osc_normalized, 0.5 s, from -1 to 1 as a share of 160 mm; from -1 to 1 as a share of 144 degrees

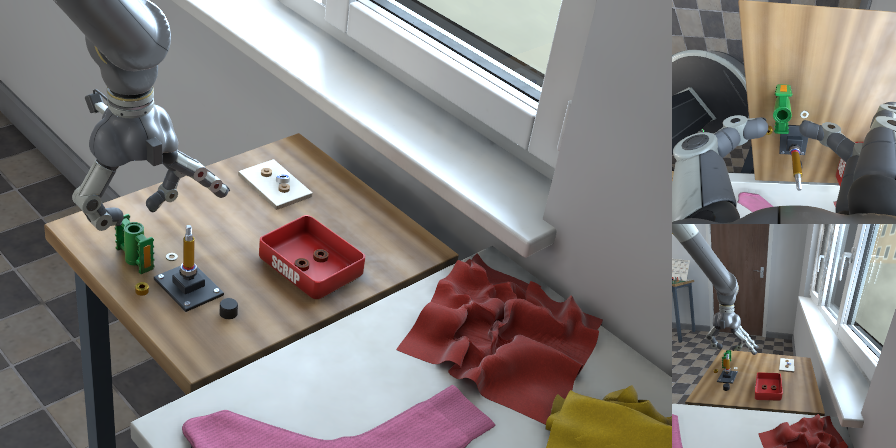R 529 -20 82, 0 0 -100, 90 -44 0, 39, tips 0 -32 158, 30 122 160, 0 30 160, -30 124 157. Base. Camera -487 -713 1007, 74 29 -60, 42 -91 8

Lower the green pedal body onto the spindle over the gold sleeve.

[-0.007, 0.008, -0.161, 0.000, 0.000, 0.000, 0.49, 0.000, 0.000, 0.000, 0.000, 0.000, 0.000, 0.000, 0.000, 0.000, 0.000, 0.000, 0.000, 0.000, 0.000, 0.000]
